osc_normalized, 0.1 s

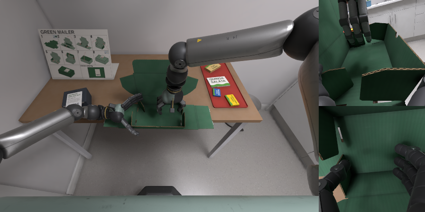R 519 -53 879, 6 4 -100, 2 100 5, 75, tips 0 -47 145, 23 45 147, 0 46 147, -23 45 146. L 491 91 874, -2 -100 -4, -95 3 -30, 126, tips 0 95 132, 23 -95 133, 0 -95 134, -23 -91 136. Base. Head 0 52. Camera 126 0 1407, 61 0 -79, 0 -100 0

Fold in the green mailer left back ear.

[0.001, 0.002, 0.003, 0.000, 0.000, 0.000, -0.19, 0.000, 0.000, 0.000, 0.000, 0.000, 0.000, 0.000, 0.000, 0.000, 0.000, 0.000, 0.000, -0.004, -0.025, 0.072, -0.006, -0.129, -0.019, -1.00, 0.000, 0.016, -0.015, 0.000, -0.024, -0.010, 0.000, -0.025, -0.008, 0.000, -0.022, -0.010, 0.000, 0.000, 0.000, 0.000, 0.000]
